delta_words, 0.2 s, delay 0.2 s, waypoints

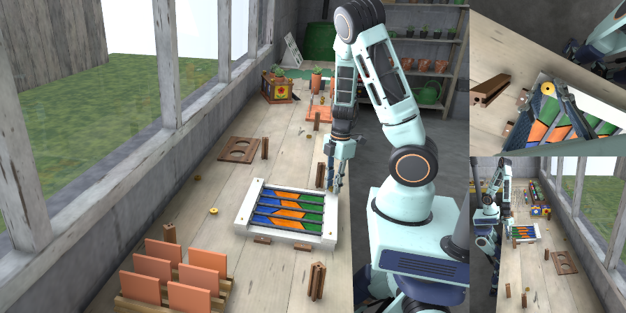R 352 641 1105, 0 100 0, 45 0 -89, 27. Base. Camera 708, 0 43 90, 100 -1 0

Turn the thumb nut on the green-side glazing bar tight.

R left 4 down 2 near 2 cw 28 close 10 B500500500
